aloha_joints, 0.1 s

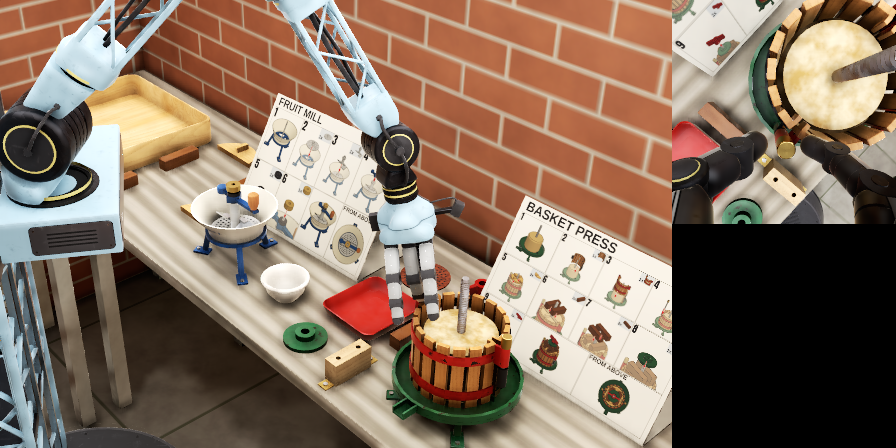R joints 17 36 2 114 -24 17 116, 692 -193 207, 21 -15 -97, -33 -94 8, 31, tips 0 -28 176, 30 116 163, 0 26 178, -30 117 162. Torso joints 594. Base. Camera 278 -1556 1218, 16 83 -53, 98 -18 0
[0.290, 0.627, 0.043, 1.994, -0.420, 0.304, 2.032, 0.20, 0.000, -0.028, 0.176, 0.030, 0.116, 0.163, 0.000, 0.026, 0.178, -0.030, 0.117, 0.162, 0.594, 0.000, 0.000, 0.000]

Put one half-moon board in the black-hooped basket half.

[0.299, 0.596, 0.058, 1.995, -0.408, 0.334, 2.018, 0.21, 0.000, -0.028, 0.175, 0.030, 0.124, 0.158, 0.000, 0.027, 0.179, -0.030, 0.124, 0.158, 0.594, 0.000, 0.000, 0.000]
